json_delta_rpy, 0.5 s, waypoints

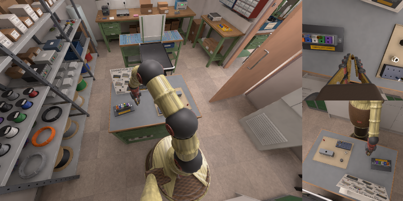R 599 195 135, -1 -1 -100, 26 -97 1, 10. Base. Camera 48 180 1028, 52 -12 -85, -22 -98 0

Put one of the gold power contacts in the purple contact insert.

{"arm": {"position": {"x": 41.6, "y": 104.0, "z": 1.6}, "rotation": {"roll": 0.5, "pitch": -0.3, "yaw": -0.4}, "grip": 0.00}, "base": {"forward": 0.6, "left": 0.0, "turn_left": 0.0}}
